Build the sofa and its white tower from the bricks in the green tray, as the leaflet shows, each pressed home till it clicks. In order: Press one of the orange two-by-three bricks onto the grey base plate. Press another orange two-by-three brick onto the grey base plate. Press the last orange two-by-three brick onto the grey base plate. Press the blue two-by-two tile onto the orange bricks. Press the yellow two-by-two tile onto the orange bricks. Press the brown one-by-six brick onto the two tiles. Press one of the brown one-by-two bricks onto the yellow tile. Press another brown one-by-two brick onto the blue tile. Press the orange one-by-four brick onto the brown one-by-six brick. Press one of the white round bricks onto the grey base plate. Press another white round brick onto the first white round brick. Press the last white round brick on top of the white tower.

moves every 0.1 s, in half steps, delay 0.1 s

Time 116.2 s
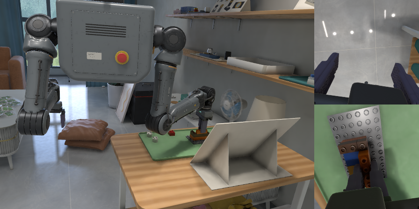C518 R570634546501600500532500405030e507598483 L372635533500600500600500510094e393590446

hold
R498496499
R494478499
R484460502500502500500
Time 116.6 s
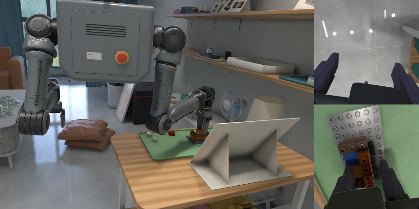C518 R570634546501600500532500405046e507598483 L372635533500600500600500510094e393590446

R453460504500508500500
R419472502500514500500
R399490502500516500500
R393502501499516502500
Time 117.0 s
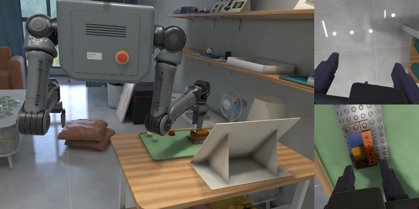C518 R557626546501600500525500403046e505596474 L372635533500600500600500510094e393590446

R394510504499516502500
R393514506500518500500
R394518504502518501500
R394522504501516503500
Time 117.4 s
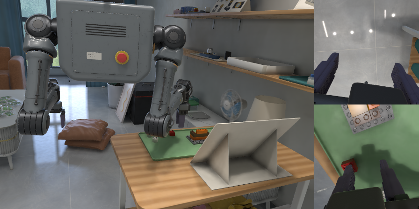C518 R536627547502600500514499401046e506593464 L372635533500600500600500510094e393590446

R393524506501516503500
R395526505501516503500
R407526503501516503500e533502504
R422524503499516502500e528504512
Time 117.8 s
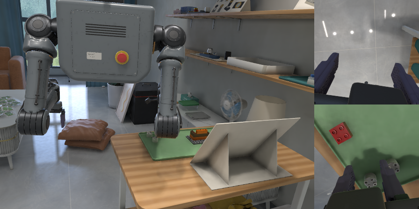C518 R513632548501600500501500400046e516591458 L372635533500600500600500510094e393590446

R445522502499514502500e520504513
R468518504501510503500
R486512503
R496504500
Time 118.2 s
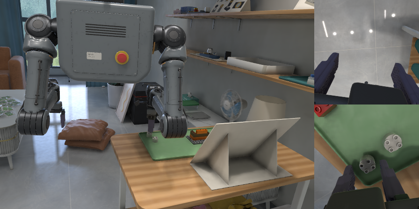C518 R500637548500600500491500400046e521591460 L372635533500600500600500510094e393591446

R498500499500500500500
hold
hold
R500516500
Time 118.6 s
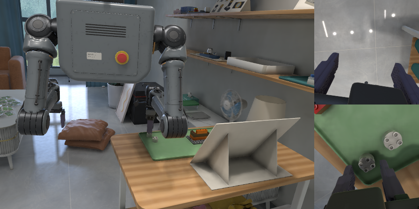C518 R499638548500600500490500400046e521591461 L372635533500600500600500510094e393591446

R498532499500498500500
R498532499
R500524500
R500512500
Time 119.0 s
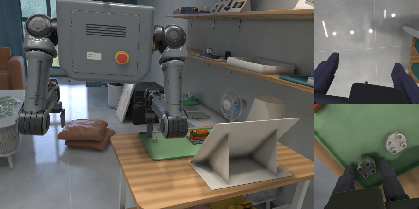C518 R499643548500600500491500400046e522591460 L372635533500600500600500510094e393591446

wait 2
R500500500500500500460
R500500500500500500460
R500500500500500500460
hold
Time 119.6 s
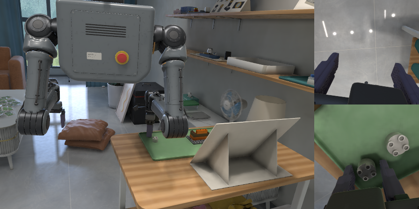C518 R499644548500600500491500400046e522591460 L372635533500600500600500510094e393591446

R500500500500500500461
hold
R502498501
R508480501
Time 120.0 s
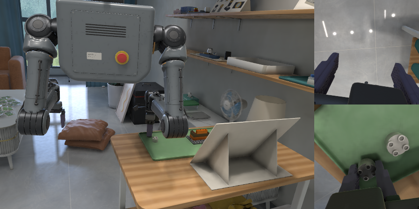C518 R499644548500600500491500400031e522591460 L372635533500600500600500510094e393591446

R520462500
R543452501
R569448502
R588452503
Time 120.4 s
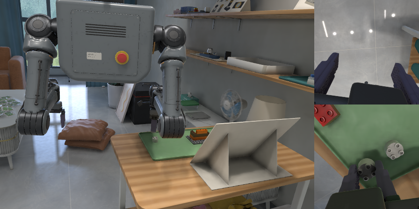C518 R508634548500600500491500400031e516591458 L372635533500600500600500510094e393591446

R597458503
R599462503e465510526
R601466504e475514537
R603470503504500495500e488514538
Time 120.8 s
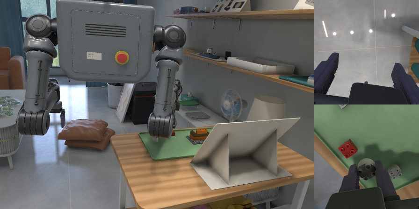C518 R527626548499600500491500400031e508592461 L372635533500600500600500510094e393591446

R605474504507500494500e498514536
R605478504508502492500e507512540
R607482505507502490500e515512541
R607488505505500489500e525512543
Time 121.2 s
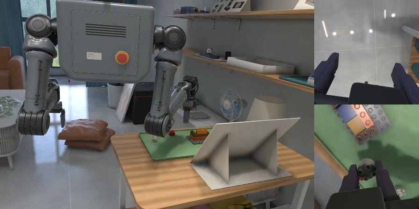C518 R550621549503600505490505401031e506595471 L372635533500600500600500510094e393591446

R607492505503500493500
R609500504500500496500
R607512505496500498500
R599532503495502502500
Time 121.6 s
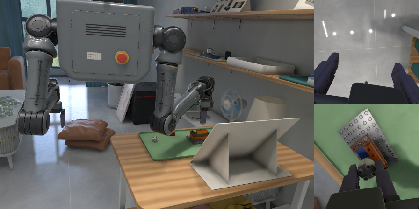C518 R576621550506600506491506401031e515598485 L372635533500600500600500510094e393591446

R586552502493502506500
R558566503492500508500
R532570503493500506500
R513558501497500503500
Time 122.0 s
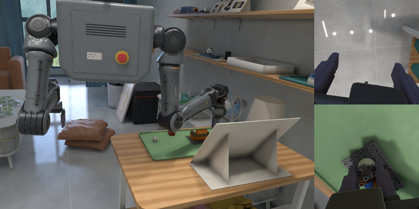C518 R589632550501600501490501401031e521598493 L372635533500600500600500510094e393591446

R504540502
R499520502
hold
hold
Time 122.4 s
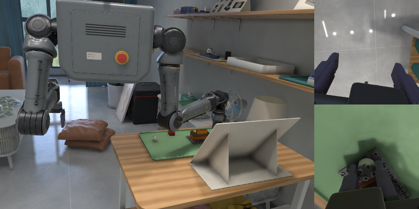C518 R590640550501600500490500401031e521598494 L372635533500600500600500510094e393591446

R500504500
R498510499
R498510499
R500510500
R500512500
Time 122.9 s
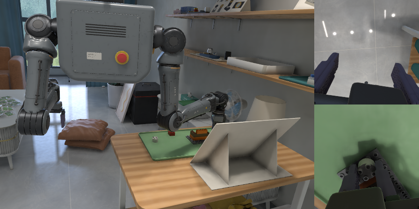C518 R590641550500600500490500401031e520598494 L372635533500600500600500510094e393591446

R500512500
R498516499
R496518498
hold
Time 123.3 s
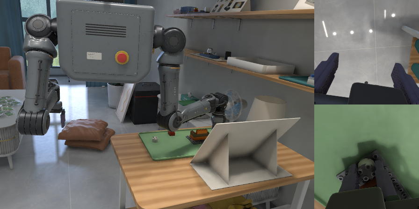C518 R590643550501600500490500401031e520598494 L372635533500600500600500510094e393590446

hold
R498510499
R498504499
R498502499
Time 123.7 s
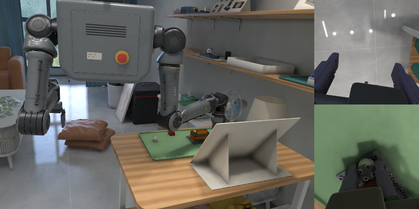C518 R590643550501600500490500401031e520598494 L372635533500600500600500510094e393591446

hold
hold
R498502499500500500515
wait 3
R500502500
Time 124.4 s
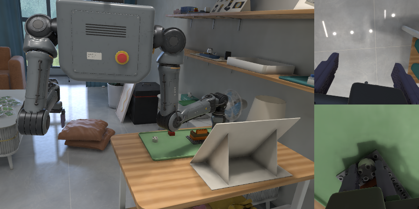C518 R590643550501600500490500401037e520598494 L372635533500600500600500510094e393591446

hold
R502486501
R500464500
R492440499501500498500
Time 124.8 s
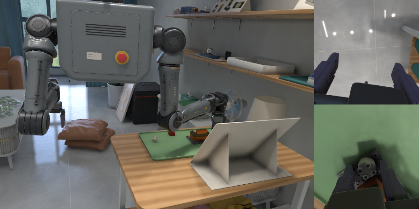C518 R590639550501600500490500401046e520598494 L372635533500600500600500510094e393591446

R479420498502502496500
R454422491505502493500
R426442485508502492500
R404466480507502494500
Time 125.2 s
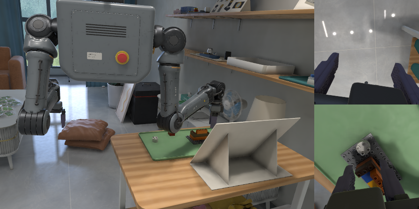C518 R583624549505600503489504401046e519598489 L372635533500600500600500510094e393591446

R396484479503502499500
R396498479498502504500
R395508481494502508500
R393516480493502510500e458480447
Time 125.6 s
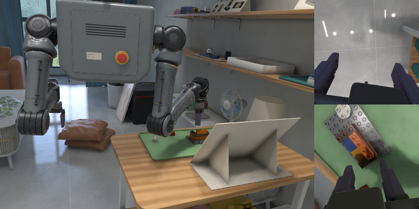C518 R560621544506600504487504401046e509596474 L372635533500600500600500510094e393591446

R395520481494502508500e466476442
R395524481e499472428
R396528479498502504500e514468421
R398532478
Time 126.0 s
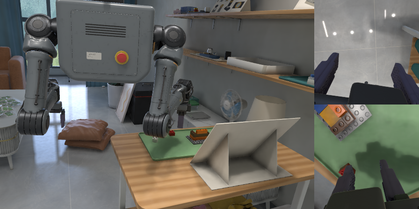C518 R536626540501600500486500401046e505591459 L372635533500600500600500510094e393590446

R399534480
R405534483501502503500
R417532486
R436528487
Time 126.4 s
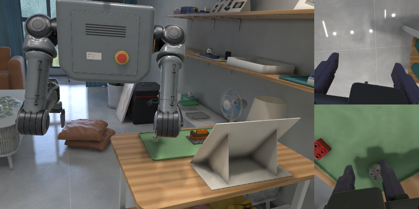C518 R513634535501600500484500401046e517583445 L372635533500600500600500510094e393591446

R457524492
R476518496499502502500
hold
hold
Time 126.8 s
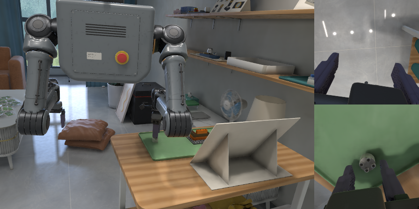C518 R507638534500600500483500401046e522583445 L372635533500600500600500510094e393591446

hold
R500516500500498500500
R498532499500496500500
R498532499500496500500
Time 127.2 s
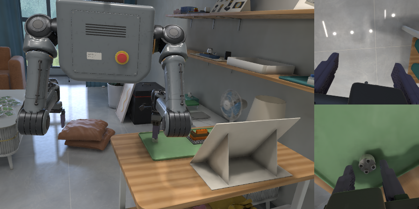C518 R507640534500600500484500401046e522583445 L372635533500600500600500510094e393591446

R500524500
R500512500
R500504500
R500500500500498500500
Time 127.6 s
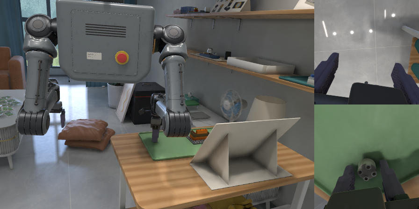C518 R507644534500600500486500401046e522583445 L372635533500600500600500510094e393591446

hold
R500500500
R500500500500500500460
R500500500500500500460
R500500500500500500460
hold
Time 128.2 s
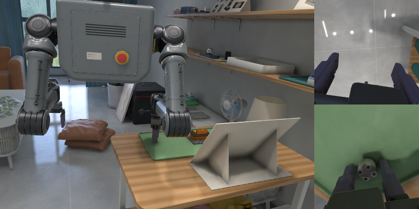C518 R507644534500600500486500401045e522583445 L372635533500600500600500510094e393591446

hold
R500500500500500500469
R500496500
R502480501
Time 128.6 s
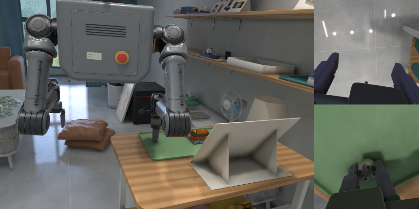C518 R507644534500600500486500401031e522583445 L372635533500600500600500510094e393591446

R506458501
R520440504
R536430507
R558434512
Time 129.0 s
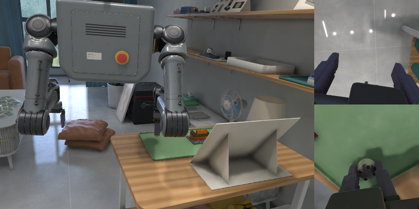C518 R511632535500600500487500401031e517583445 L372635533500600500600500510094e393591446

R578446516501498498500
R590460519
R596468520
R598476521502498496500
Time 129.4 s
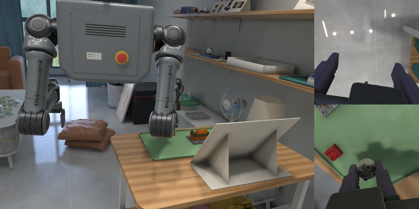C518 R527623538500600500487500401031e509586450 L372635533500600500600500510094e393591446

R600484521505498493500
R601490520508500491500
R601494520507500488500
R602498520505498489500
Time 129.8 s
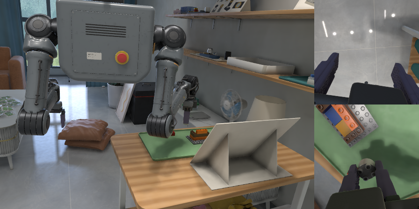C518 R552619543505600505488506401031e509593465 L372635533500600500600500510094e393591446

R604502521
R602508522500500496500
R600514521497500497500
R598524521495498502500
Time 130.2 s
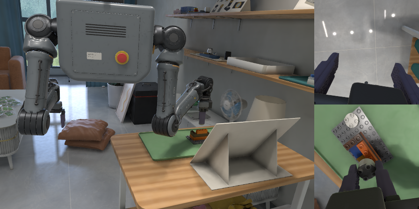C518 R571620547507600506489507401031e514597475 L372635533500600500600500510094e393591446

R590536519492498508500
R568546514492500508500
R546552509494500508500
R523548503
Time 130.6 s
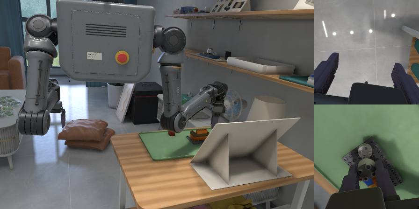C518 R589630550500600500490500401031e524598492 L372635533500600500600500510094e393591446

R507534503
R500518500
hold
hold
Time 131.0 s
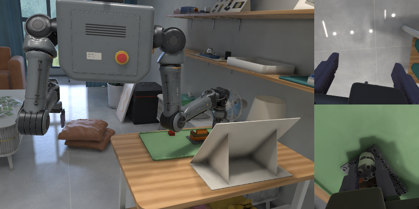C518 R590635550500600500490500401031e524598493 L372635533500600500600500510094e393591446

hold
R500506500500498500500
R500510500
R500510500
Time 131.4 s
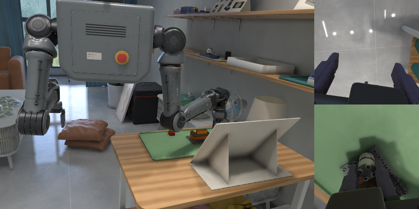C518 R590636550500600500491500400031e523598493 L372635533500600500600500510094e393591446

R500508500
R500510500
R500514500
R498516499
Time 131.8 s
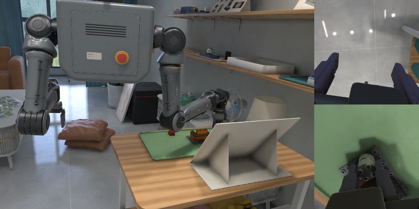C518 R590637550500600500491500400031e523598493 L372635533500600500600500510094e393591446

R496516498
R496516498
hold
R498510499
R498504499
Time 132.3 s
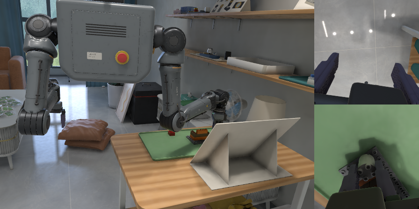C518 R590638550500600500491500400031e523598493 L372635533500600500600500510094e393590446

R500502500
hold
hold
R500502500500500500515
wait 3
